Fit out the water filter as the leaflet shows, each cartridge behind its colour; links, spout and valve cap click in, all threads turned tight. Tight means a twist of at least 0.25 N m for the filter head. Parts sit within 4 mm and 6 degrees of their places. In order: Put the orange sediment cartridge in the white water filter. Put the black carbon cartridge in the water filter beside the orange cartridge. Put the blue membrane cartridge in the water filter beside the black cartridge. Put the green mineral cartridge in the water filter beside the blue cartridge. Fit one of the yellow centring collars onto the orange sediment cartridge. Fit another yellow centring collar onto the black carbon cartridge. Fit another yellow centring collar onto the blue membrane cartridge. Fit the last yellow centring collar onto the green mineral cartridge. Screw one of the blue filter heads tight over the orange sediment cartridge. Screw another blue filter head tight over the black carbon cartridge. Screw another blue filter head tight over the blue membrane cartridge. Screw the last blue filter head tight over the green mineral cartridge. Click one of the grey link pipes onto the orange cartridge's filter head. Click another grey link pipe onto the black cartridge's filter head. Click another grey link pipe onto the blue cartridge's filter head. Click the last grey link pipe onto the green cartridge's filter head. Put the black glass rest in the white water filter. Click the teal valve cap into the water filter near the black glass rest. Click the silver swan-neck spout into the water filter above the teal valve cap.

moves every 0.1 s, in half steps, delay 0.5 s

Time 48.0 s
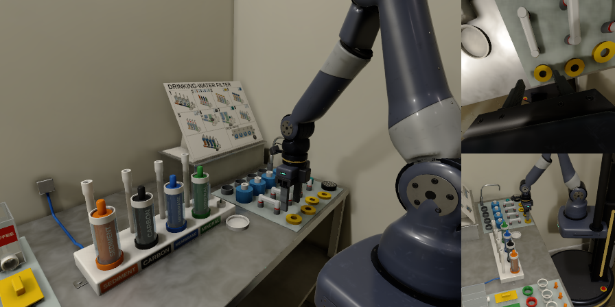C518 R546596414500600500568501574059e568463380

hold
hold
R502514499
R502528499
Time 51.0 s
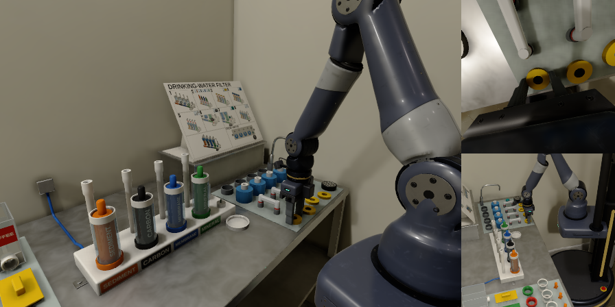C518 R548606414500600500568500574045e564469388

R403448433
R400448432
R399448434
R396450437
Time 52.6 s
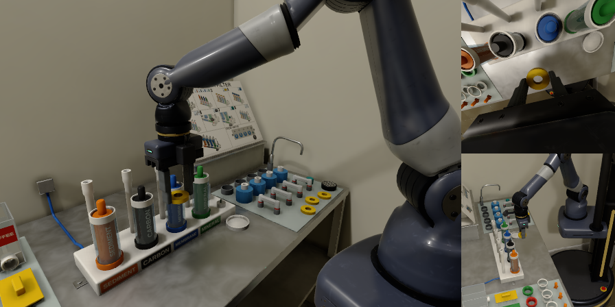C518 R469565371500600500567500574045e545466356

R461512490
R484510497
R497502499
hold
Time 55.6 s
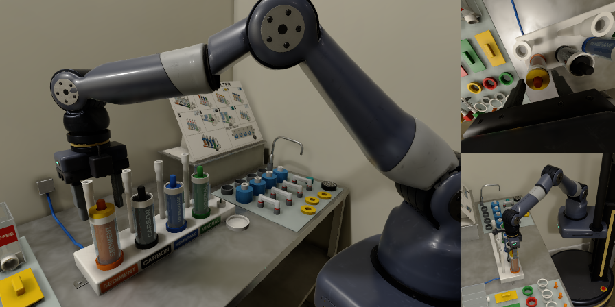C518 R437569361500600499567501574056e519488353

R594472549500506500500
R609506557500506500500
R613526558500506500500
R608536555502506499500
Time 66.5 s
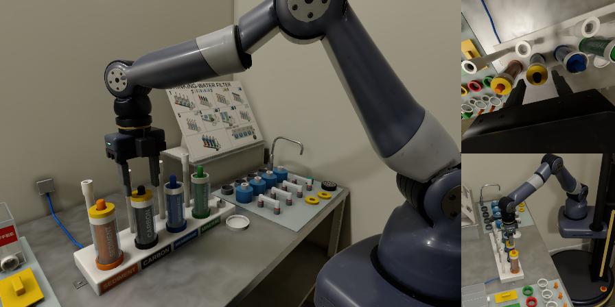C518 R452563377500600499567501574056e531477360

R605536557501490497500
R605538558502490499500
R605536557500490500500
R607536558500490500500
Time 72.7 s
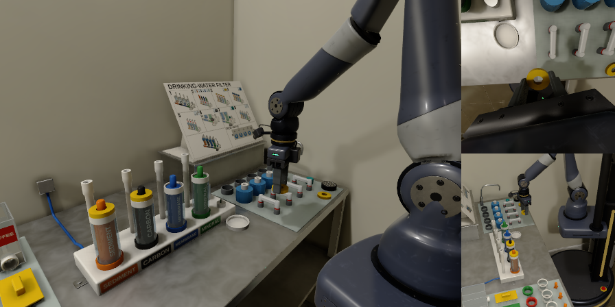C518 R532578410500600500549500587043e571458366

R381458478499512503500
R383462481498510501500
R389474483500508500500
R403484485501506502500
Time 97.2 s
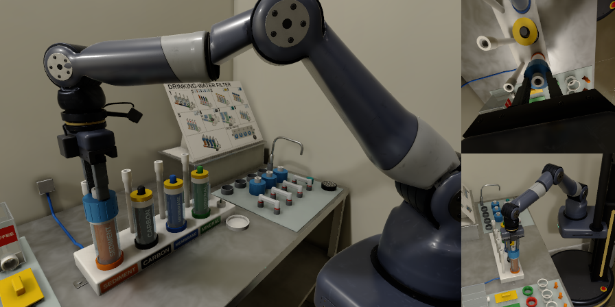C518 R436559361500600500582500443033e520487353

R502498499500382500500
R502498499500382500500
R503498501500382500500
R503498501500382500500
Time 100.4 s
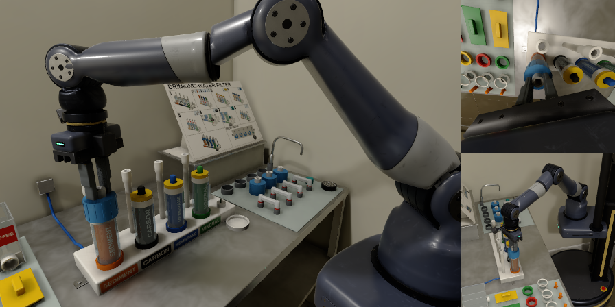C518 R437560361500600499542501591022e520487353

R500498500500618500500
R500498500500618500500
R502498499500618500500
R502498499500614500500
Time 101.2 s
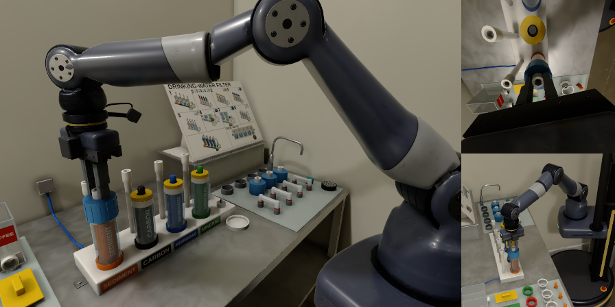C518 R437560361500600499579500439022e520487353

hold
hold
R502498499500472500512
R502498499500440500500
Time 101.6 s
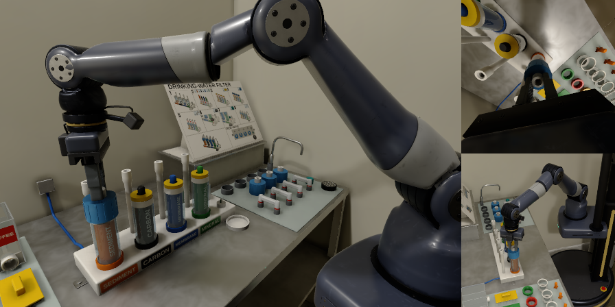C518 R437560361499600499526499403022e520487353

R502498499500412500500
R502498499500392500500
R502498499500384500500
R503498501500382500500
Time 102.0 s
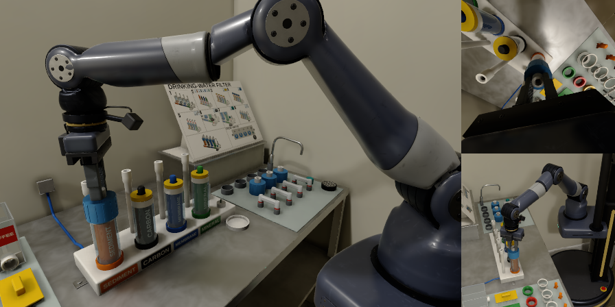C518 R437560361499600499531500405025e520487353

R503498501500382500500
R503498501500382500500
R502500499500382500500
R502500499500384500500
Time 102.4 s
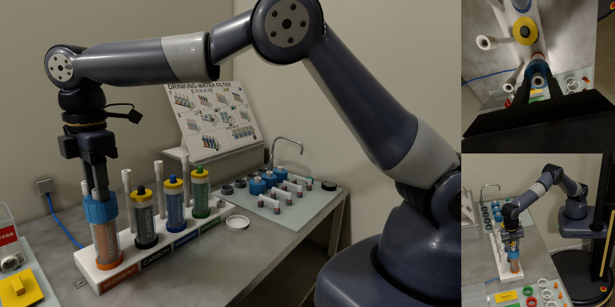C518 R436560361499600499582500443034e520487353

R504498499500382500500
R504498499500380500500
R503498501500382500500
R503498501500382500500
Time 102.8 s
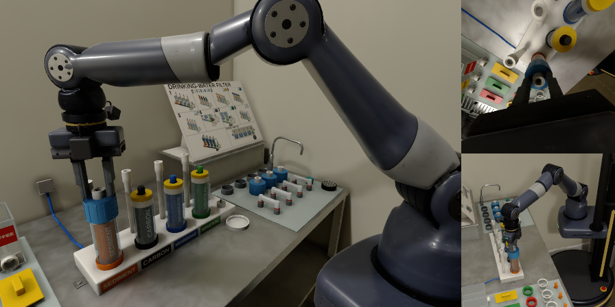C518 R436560361500600499596501529034e520487353

R502498499500382500500
R502498499500382500500
R502498499500380500500
R503498501500382500500
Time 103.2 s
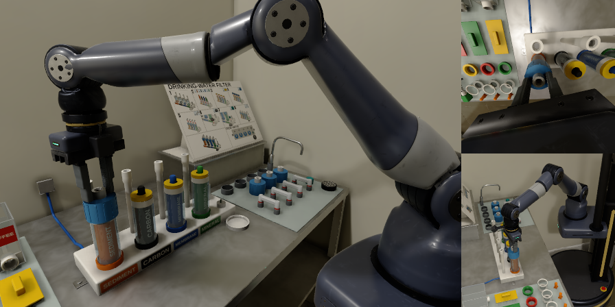C518 R437560361500600499537501593034e520487353

R503498501500384500500
R502498499500384500500
R502498499500384500500
R502498499501386502500
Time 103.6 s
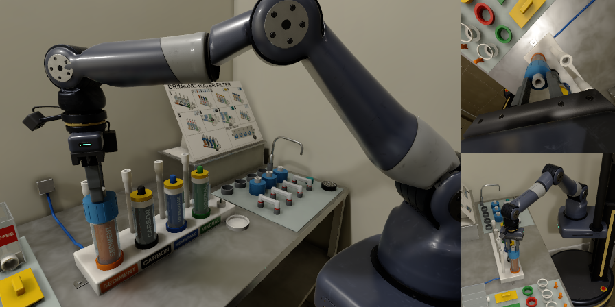C518 R436560361500600499450501587034e520487353

R503498501501404502500
R504498501500432500466
R502500499500490500500
R502500499500544500500
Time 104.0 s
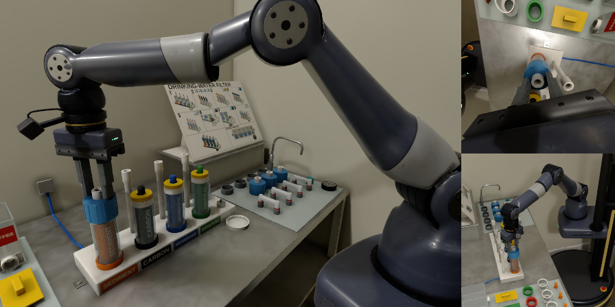C518 R436560361500600499401500515034e520487353

R502498499500584500500
R501498497500608500500
R501498497501618502500
R501498497501618502500
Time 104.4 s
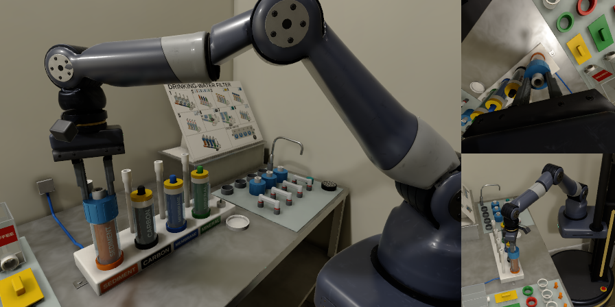C518 R437560361500600499410499457028e520487353

R499498498500620500500
R499498498500620500500
R499498498501620502500
R499498498501620502500
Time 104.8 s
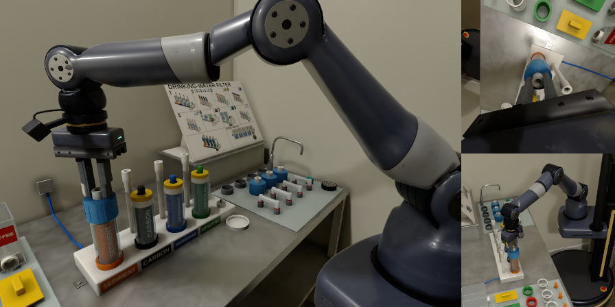C518 R437560361500600499402500521022e520487353

R499498498501618502500
R500498500501618502500
R500498500501618502500
R500498500501620502500
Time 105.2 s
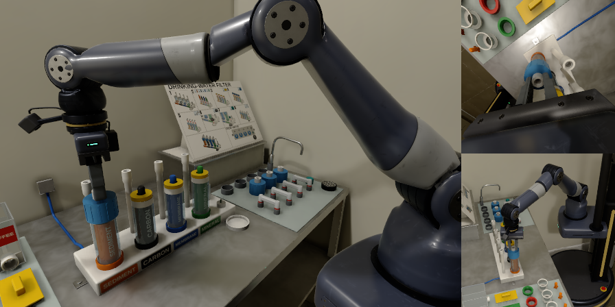C518 R437560361500600499456501590022e520487353

R500498500503618501500
R500498500503620501500
R500498500500620500500
R500498500500620500500
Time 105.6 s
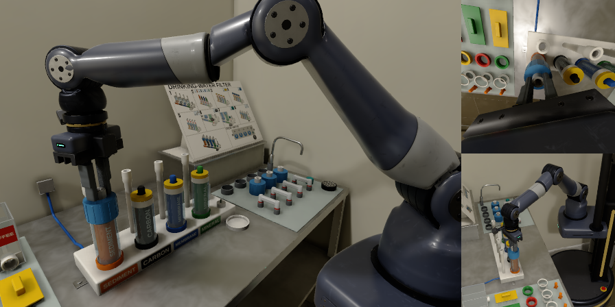C518 R437560361500600499552501585022e520487353

R500498500500620500500
R500498500500618500500
R500498500500620500500
R500498500500616500500
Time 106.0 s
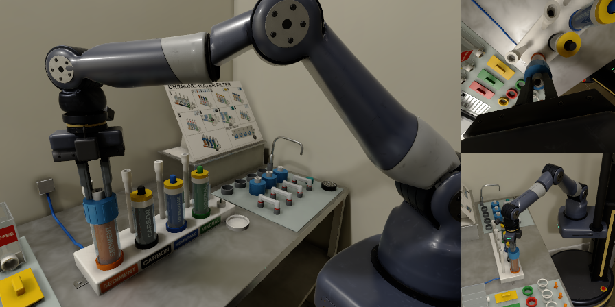C518 R437560361500600499597500524022e520487353

R502498499500598500500
R502498499500572500500
R502498499500540500500
R502498499500514500500
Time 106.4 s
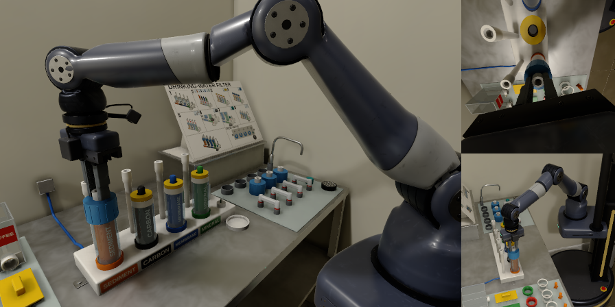C518 R437560361500600499579500439022e520487353

hold
hold
R502498499500472500512
R502498499500440500500
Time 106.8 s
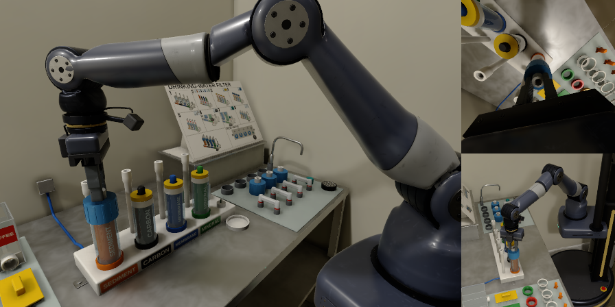C518 R437560361500600499527499404022e520487353

R502498499500412500500
R502498499500392500500
R502498499500384500500
R503498501500382500500
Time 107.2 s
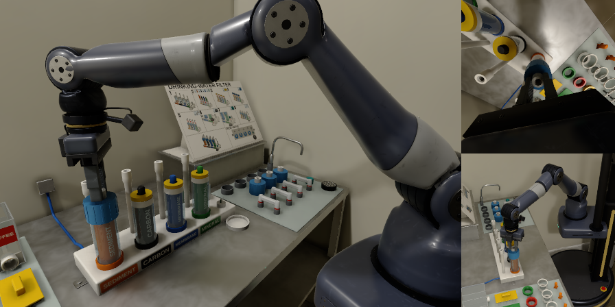C518 R437560361500600499526499404022e520487353

R503498501500382500500
R503498501500382500500
R502498499500384500500
R502498499500384500500
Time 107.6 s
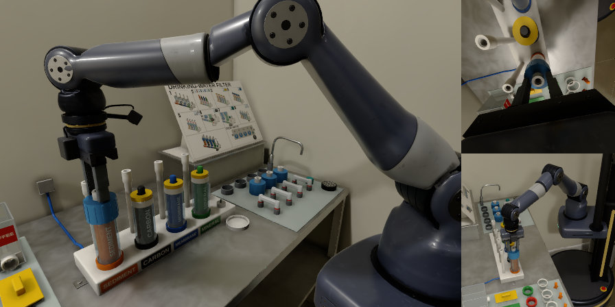C518 R436560361500600499583500444034e520487353

R502498499500382500500
R504498499500382500500
R504500499500380500500
R503500501500382500500
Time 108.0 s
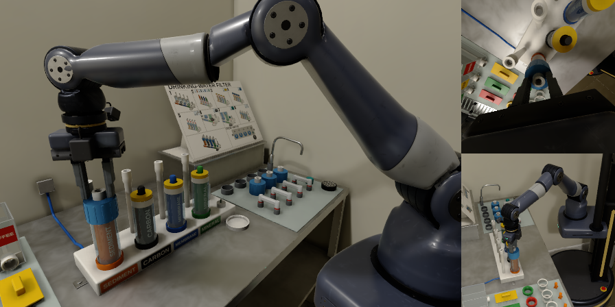C518 R436560361500600500596500529034e520487353

R503498501500384500500
R502498499500384500500
R502498499500382500500
R502498499500382500500
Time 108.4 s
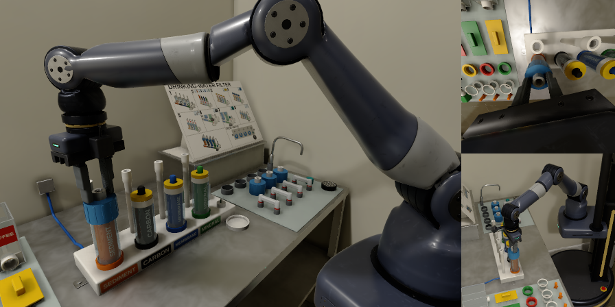C518 R437560361500600500536500593034e520487353

R503498501500384500500
R503498501500384500500
R502498499500404500500
R502498499500434500466
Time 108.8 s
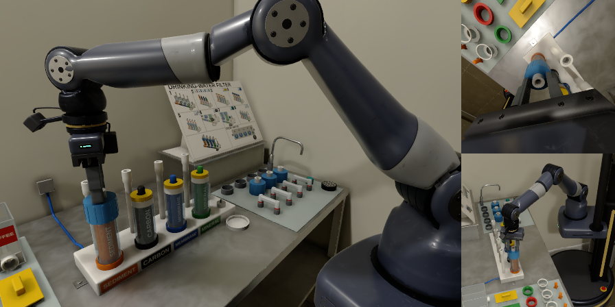C518 R436560361499600499450500587034e520487353

R502498499500490500500
R503498501500542500500
R502500499500584500500
R500500500501610502500
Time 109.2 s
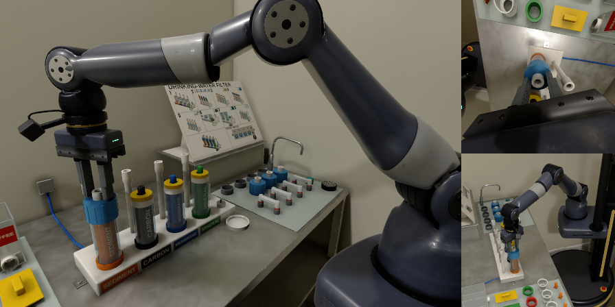C518 R436560361500600499402500518034e520487353

R500500500501618502500
R502500499500618500500
R502500499500616500500
R502500499500616500500
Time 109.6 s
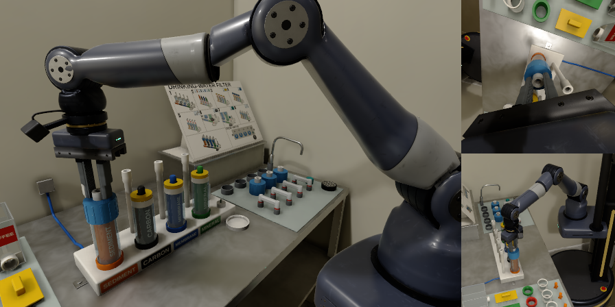C518 R437560361500600499403500523022e520487353

R502500499500618500500
R502500499500618500500
R502500499500618500500
R502500499500616500500
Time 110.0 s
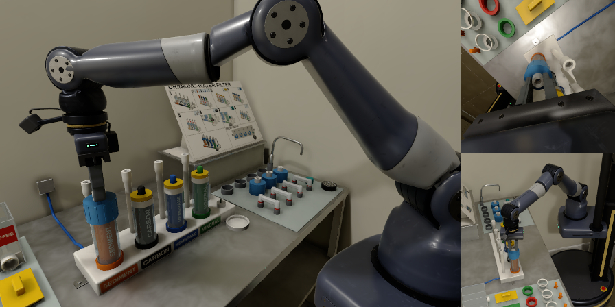C518 R437560361500600499456501590022e520487353

R502500499500616500500
R501500497500618500500
R501500497500620500500
R501500497500618500500
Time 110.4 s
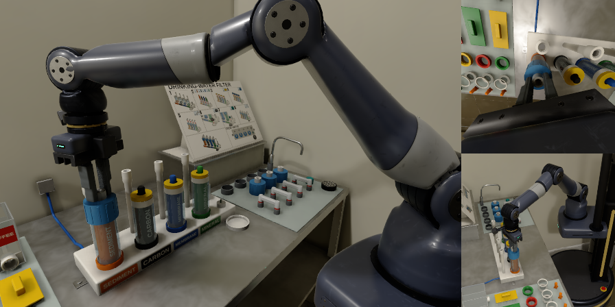C518 R437560361500600499543501590022e520487353

R501498497500618500500
R499498498500614500500
R499498498500602500500
R499498498500584500500
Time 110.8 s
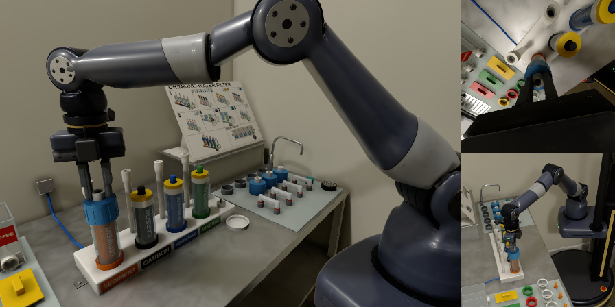C518 R437561361499600499599501512022e520487353

R503498501500570500500
R503500501500560500500
R504500501500560500500
R502500499500556500500
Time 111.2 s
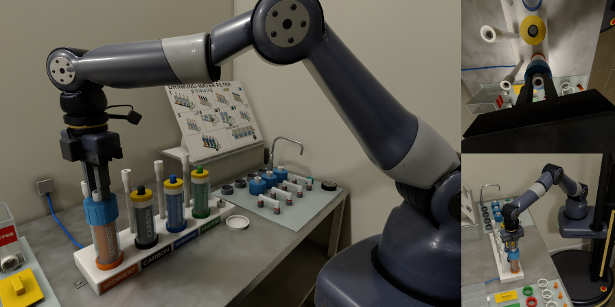C518 R437561361500600499581500441022e520487353

R504500499500536500500
hold
hold
R504500499500502500514
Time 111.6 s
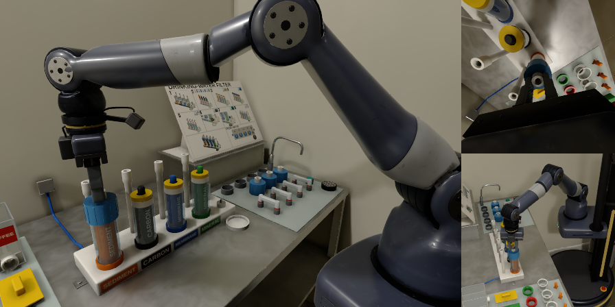C518 R436561361500600499539500408023e520487353

hold
R502498499
hold
R503496501
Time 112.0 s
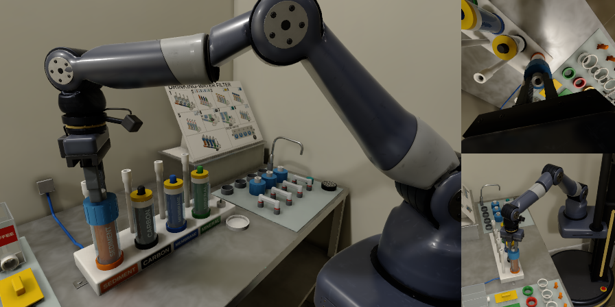C518 R436561361500600499525499403022e520487353

R503482501
R508464504500498500500
R533454517500490500500
R561454533500482500500
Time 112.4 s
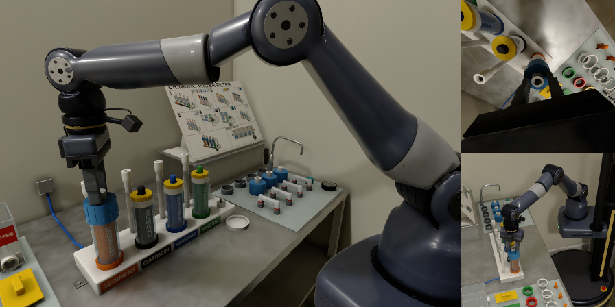C518 R436561361500600499524499403036e520487353

R588474549500470500500
R603498557500458500505
R604514561500452500500
R603520563500448500500
